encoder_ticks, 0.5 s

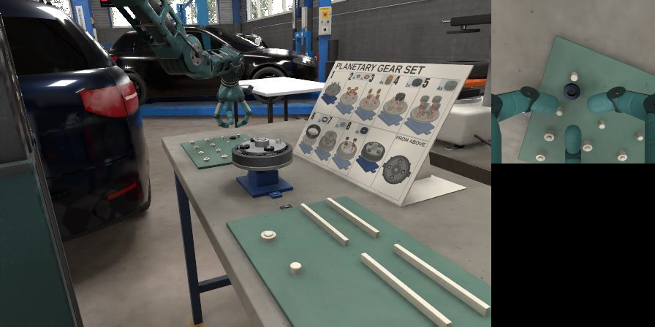R joints -36 39 53 26 -61 137, 515 363 45, 0 0 -100, -31 -95 0, 34, tips 0 -26 136, 22 13 137, -22 13 137. Torso joints 795. Base. Camera -18 -715 318, 45 83 -32, 87 -49 -5
1643,2497,2650,2342,1357,3612,34,0,-26,136,22,13,137,-22,13,137,795,0,0,2048

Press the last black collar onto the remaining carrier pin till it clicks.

1643,2496,2668,2337,1341,3621,34,0,-25,137,22,13,137,-22,12,137,783,0,0,2048
